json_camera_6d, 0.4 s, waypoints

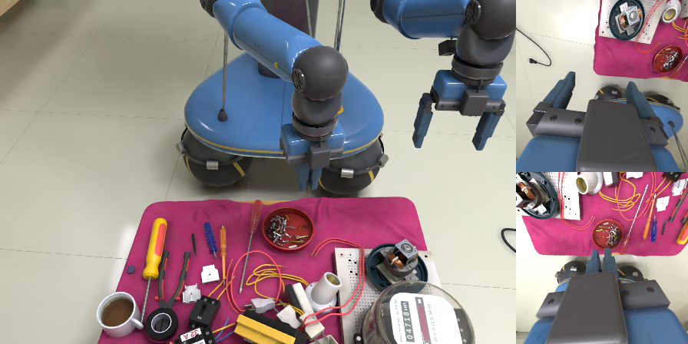R 88 16 715, 1 69 72, -98 16 -15, 10. L 337 -58 700, 2 75 66, -100 -5 8, 94. Camera 732, 0 -69 -72
{"right": {"position": [0.088, 0.016, 0.715], "rotation": [0.219, 0.705, -0.675, -0.976, 0.162, -0.147], "gripper": 0.010}, "left": {"position": [0.337, -0.058, 0.700], "rotation": [-0.091, 0.659, -0.746, -0.996, -0.047, 0.081], "gripper": 0.094}}

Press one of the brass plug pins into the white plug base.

{"right": {"position": [0.089, 0.085, 0.787], "rotation": [0.219, 0.705, -0.675, -0.976, 0.162, -0.147], "gripper": 0.010}, "left": {"position": [0.337, 0.012, 0.772], "rotation": [-0.091, 0.658, -0.747, -0.996, -0.047, 0.081], "gripper": 0.094}}
